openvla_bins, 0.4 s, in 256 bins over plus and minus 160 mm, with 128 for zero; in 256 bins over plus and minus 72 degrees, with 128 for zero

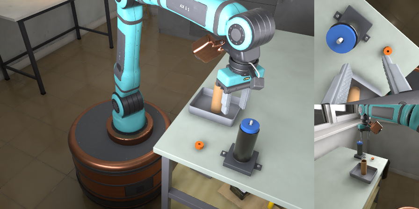R 212 6 772, 1 78 62, -93 24 -29, 48. Camera 686, -1 -78 -62

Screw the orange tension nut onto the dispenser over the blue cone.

90 163 177 128 131 131 111
